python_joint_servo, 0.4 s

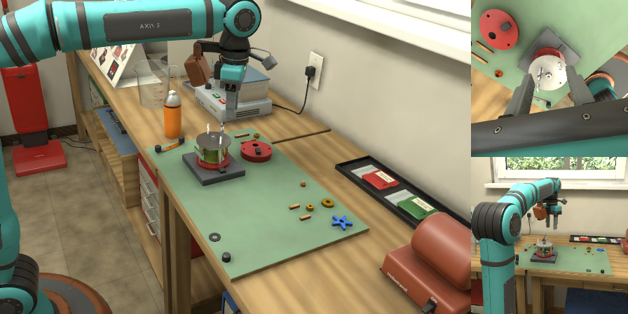R joints 27 -1 88 0 93 -152, 582 -261 199, 0 1 -100, -82 -58 0, 46. Camera -95 -883 621, 64 57 -52, 69 -72 6
arm.servo_j([0.467, -0.015, 1.542, 0.008, 1.616, -2.652])
arm.gripper.move(0.046)

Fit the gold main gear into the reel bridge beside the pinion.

arm.servo_j([0.596, 0.130, 1.484, 0.005, 1.528, -2.780])
